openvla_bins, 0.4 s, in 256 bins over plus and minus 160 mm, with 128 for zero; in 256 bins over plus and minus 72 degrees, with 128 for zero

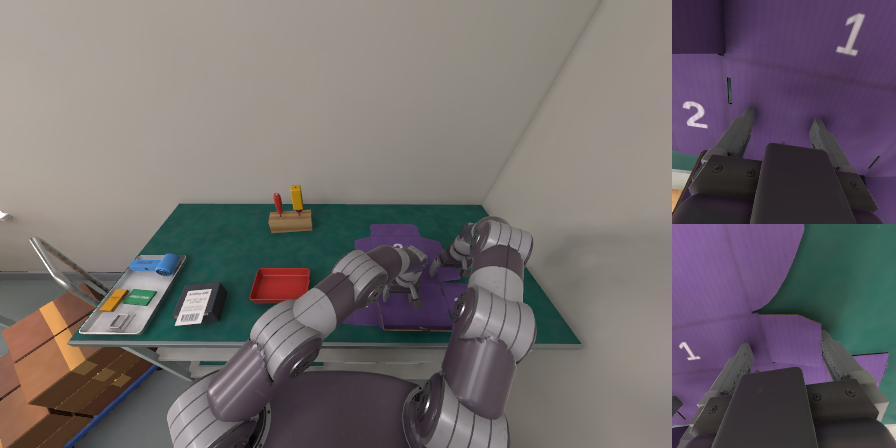R 423 189 867, -4 69 72, 100 3 3, 94. L 221 262 800, 0 72 70, 100 2 -2, 80. Base. Head 1 44. Camera 761, 0 -72 -70

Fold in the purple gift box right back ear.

117 112 111 133 128 128 255 128 128 128 128 128 128 217 128 128 128 128 128
